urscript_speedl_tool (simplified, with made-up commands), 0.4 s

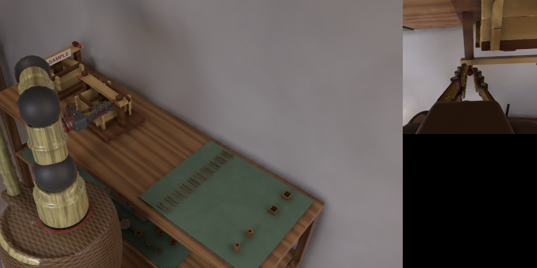R -355 1183 1512, 69 2 72, -72 0 69, 15. Base. Camera 2161, 3 66 75, 100 -5 0

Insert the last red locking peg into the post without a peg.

speedl(in_tool([0.000, -0.001, 0.026, 0.00, 0.00, 0.00]), a=5)
rq_move(237)
set_base([0.000, 0.000, 0.000])
